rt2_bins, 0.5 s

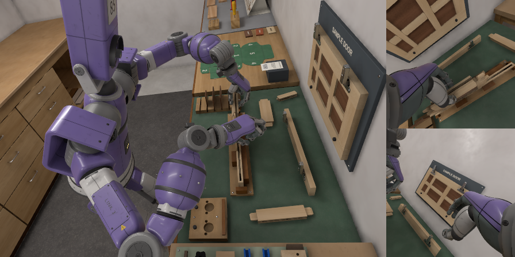R 496 -62 327, 43 29 -86, 77 38 51, 38, tips 15 20 124, 24 73 126, 6 73 125, -10 40 66. L 449 217 245, -35 -1 -94, -94 2 35, 14, tips 14 -34 124, 23 -63 125, 6 -63 125, -10 -43 56. Base. Camera 464 -635 908, -18 72 -67, 98 7 -19

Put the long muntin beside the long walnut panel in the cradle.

0 128 128 128 128 128 128 156 128 128 128 128 128 128 128 128 128 128 128 128 125 128 123 128 65 128 255 128 128 128 128 128 128 128 128 128 128 128 128 128 128 128
